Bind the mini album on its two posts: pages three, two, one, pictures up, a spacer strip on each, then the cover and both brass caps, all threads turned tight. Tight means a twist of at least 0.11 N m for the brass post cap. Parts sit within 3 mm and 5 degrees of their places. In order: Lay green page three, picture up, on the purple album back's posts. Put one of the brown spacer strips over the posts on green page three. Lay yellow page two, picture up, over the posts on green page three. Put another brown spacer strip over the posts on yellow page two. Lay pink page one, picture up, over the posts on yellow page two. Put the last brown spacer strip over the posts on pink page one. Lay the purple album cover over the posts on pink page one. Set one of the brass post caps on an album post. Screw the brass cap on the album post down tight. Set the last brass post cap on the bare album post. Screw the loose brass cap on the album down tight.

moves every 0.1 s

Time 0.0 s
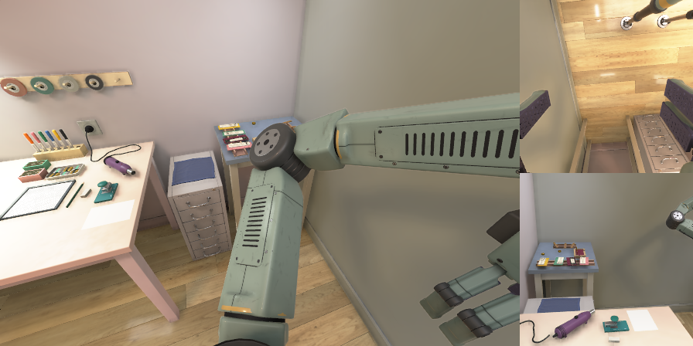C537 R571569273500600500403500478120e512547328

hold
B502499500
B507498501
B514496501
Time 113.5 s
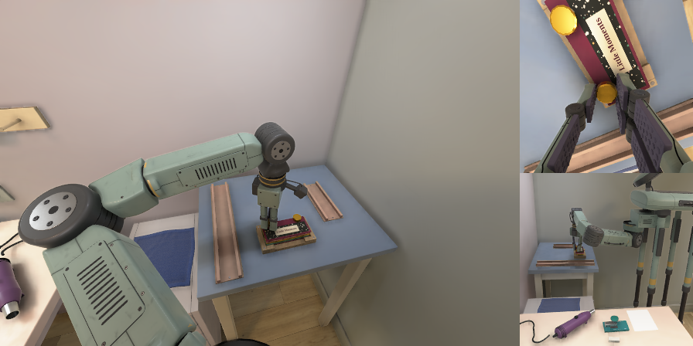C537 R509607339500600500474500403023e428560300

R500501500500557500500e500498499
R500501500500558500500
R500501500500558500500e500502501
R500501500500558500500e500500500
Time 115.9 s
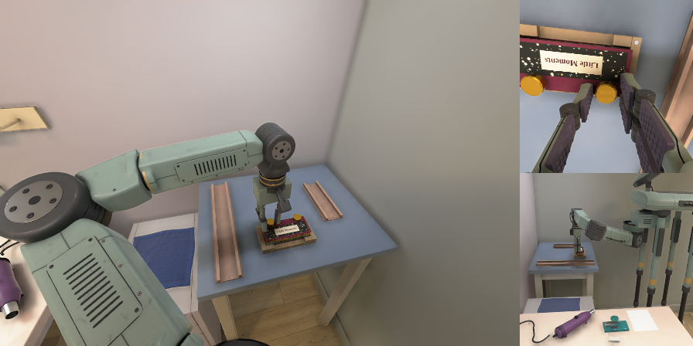C537 R509607339500600500409500458032e429551297

R500500500500443500500e501493498
R500500500500442500500e500499500
R500501500500443500500e499505502
R500500500500443500500e499500499
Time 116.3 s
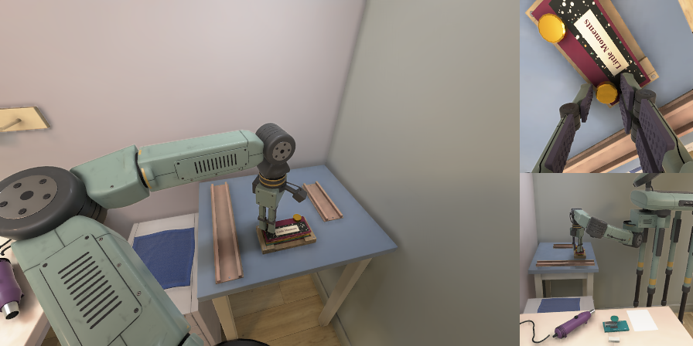C537 R509607339500600500469500405032e429549296

R500500500500443500500e500502501
R500500500500442500500
R500500500500443500500e500500500
R500499500500444500500e500499499
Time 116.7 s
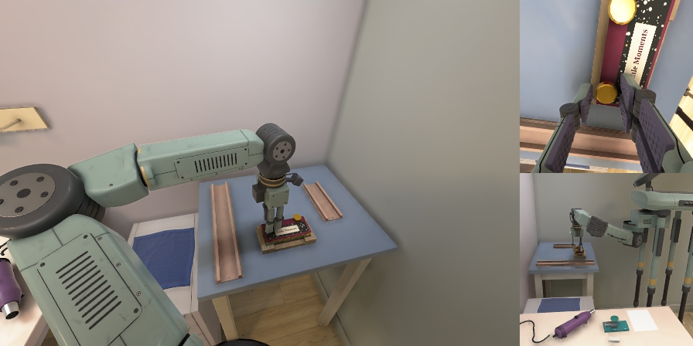C537 R509607339500600500548500412032e429548296

R500500501500443500500e499505502
R500500500500443500500e500498499
R500500500500442500500e499504501
R500500500500443500500e500498499
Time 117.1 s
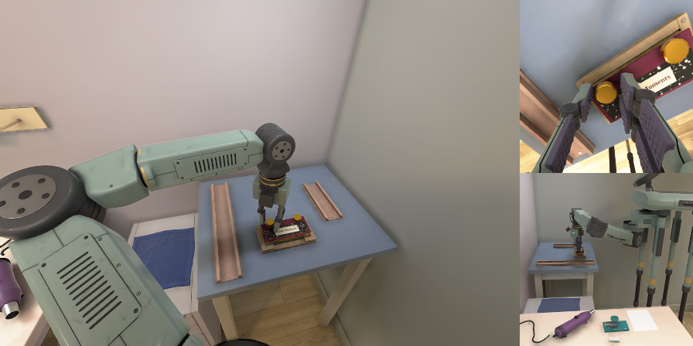C537 R509607339500600500597500475032e429549296

R500500500500443500500e499503501
R500500500500443500500e500498499
R500500500500444500500e499504501
R500500500500443500500e501498500
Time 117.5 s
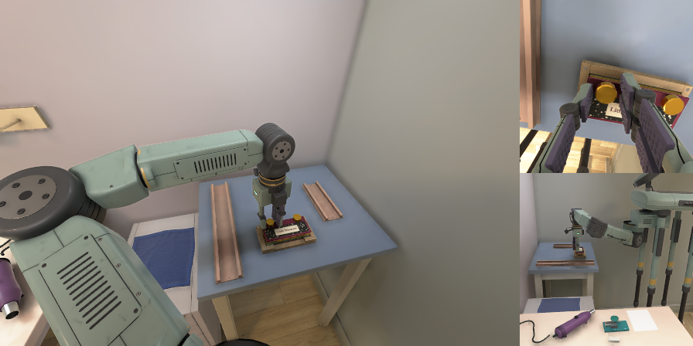C537 R509607339500600500585500552032e429549296

R500500500500442500500e500503502
R500500500500443500500e501497499
R500500500500443500500
R500500500500447500500
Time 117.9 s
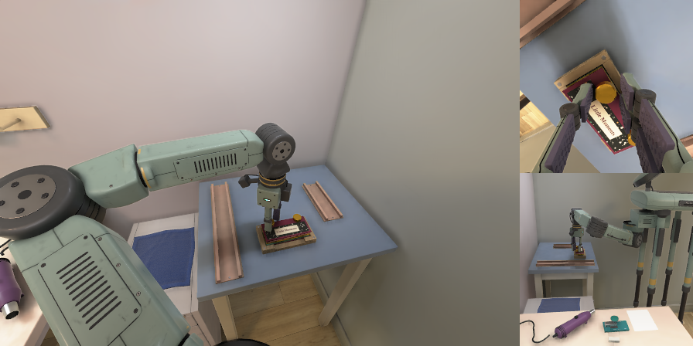C537 R509607339500600500520500598032e430547295

R500500500500465500500e503487495
hold
hold
hold
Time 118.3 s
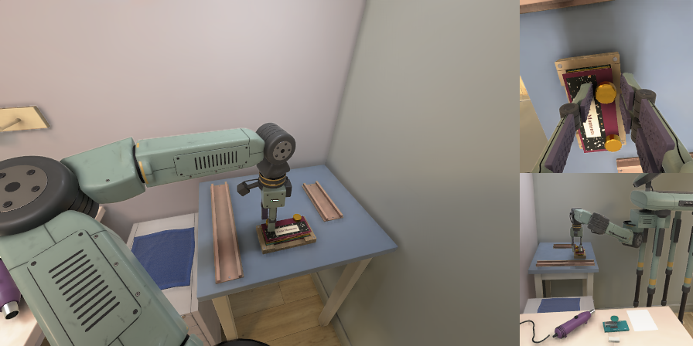C537 R509607339500600500489500599032e430543294

R500500500500504500482
R500500500500511500500
R500500500500528500500
R500500500500545500500
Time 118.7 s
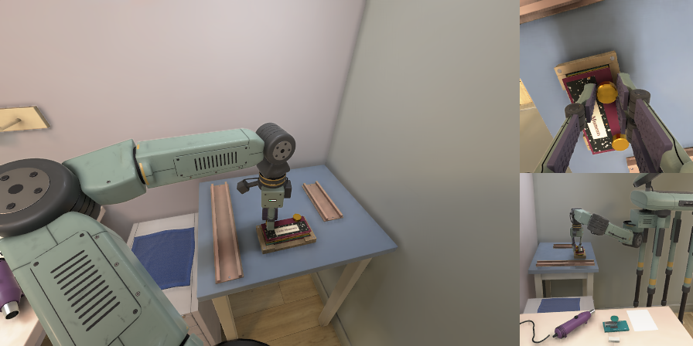C537 R509607339500600500508500600024e430545295

R500501500500555500500
R500500500500557500500e497525510
R500500500500557500500
R500501500500557500500
